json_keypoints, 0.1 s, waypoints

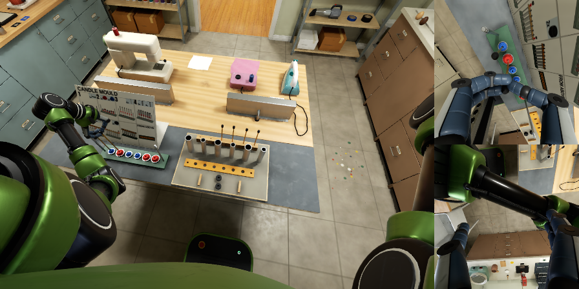R 234 -341 1587, 0 0 -100, 100 0 0, 126, tips 0 -75 146, 12 74 147, -12 74 147. L 483 623 1066, -3 1 -100, 88 -47 -3, 0, tips 0 9 129, 12 -2 127, -12 -11 131. Base. Head 10 59. Camera 101 13 1769, 51 9 -86, 18 -98 0
{"right": {"points": [234.3, -341.0, 1707.4, 160.7, -341.3, 1587.7, 306.8, -341.3, 1587.1], "thumb": [0.0, -74.8, 145.6], "index": [11.5, 73.6, 146.7], "middle": [-11.5, 73.6, 146.7]}, "left": {"points": [486.4, 622.0, 1185.7, 491.6, 618.4, 1065.4, 473.9, 627.8, 1066.0], "thumb": [0.0, 9.1, 129.2], "index": [11.5, -1.7, 127.1], "middle": [-11.5, -11.2, 130.8]}, "base": [0.0, 0.0, 0.000], "head": [0.182, 1.026]}

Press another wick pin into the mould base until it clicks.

{"right": {"points": [234.1, -341.0, 1707.5, 160.7, -341.1, 1587.7, 306.8, -341.2, 1587.2]}, "left": {"points": [485.9, 620.3, 1185.7, 491.1, 616.7, 1065.5, 473.4, 626.0, 1066.1], "thumb": [0.0, 2.7, 126.1], "index": [11.5, -1.2, 127.3], "middle": [-11.5, 0.5, 123.3]}, "base": [-0.1, -0.5, 0.000], "head": [0.171, 1.023]}
